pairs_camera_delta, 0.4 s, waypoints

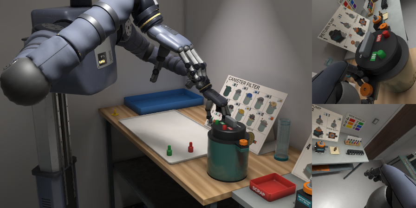R 51 -59 889, 1 95 31, 95 8 -29, 96, tips 15 -12 123, 21 106 124, 4 106 125, -13 107 122, -28 104 102. L 251 73 1542, 2 95 31, -87 -14 47, 32, tips 15 -23 125, 24 -70 125, 6 -70 125, -10 -41 59, -22 -40 54. Base. Camera 1578, -1 -95 -31

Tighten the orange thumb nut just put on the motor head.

R: position x=+0 y=+0 z=+0 | L: position x=+1 y=+0 z=+0 rotation rx=-0.2 ry=-13.5 rz=-4.3 grip=+1 thumb thumb_x=+0 thumb_y=+0 thumb_z=+0 index index_x=+0 index_y=+0 index_z=+0 middle middle_x=+1 middle_y=-1 middle_z=+0 ring ring_x=+0 ring_y=+0 ring_z=+4 little little_x=+0 little_y=+2 little_z=+6 | base forward=+0 left=+0 turn_left=+0.0
